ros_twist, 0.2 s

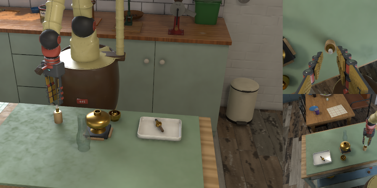R 499 -54 136, 0 0 -100, -47 -88 0, 34. Camera 1862 339 914, -88 -1 -48, -2 100 2

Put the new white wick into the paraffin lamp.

twist: {linear: {x: 0.004, y: -0.009, z: -0.073}, angular: {x: 0.00, y: 0.00, z: 0.00}}
gripper: {position: 0.034}
